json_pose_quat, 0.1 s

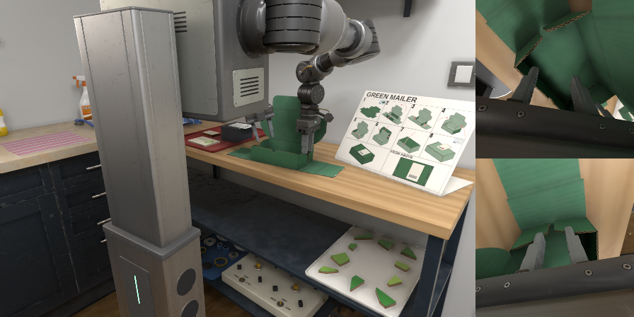R 556 -99 69, -3 0 -100, -100 4 3, 32. L 540 79 99, 17 -18 -97, 66 -71 24, 50. Base. Camera -509 -541 429, 77 55 -33, 58 -82 -3
{"right": {"position": [0.556, -0.099, 0.069], "rotation": [0.011, 0.694, -0.720, -0.013], "gripper": 0.032}, "left": {"position": [0.540, 0.079, 0.099], "rotation": [0.113, 0.924, 0.362, 0.047], "gripper": 0.050}, "base": [0.000, 0.000, 0.000]}

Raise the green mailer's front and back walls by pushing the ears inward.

{"right": {"position": [0.556, -0.099, 0.058], "rotation": [0.012, 0.693, -0.720, -0.014], "gripper": 0.034}, "left": {"position": [0.538, 0.097, 0.102], "rotation": [0.067, 0.975, 0.174, 0.118], "gripper": 0.044}}
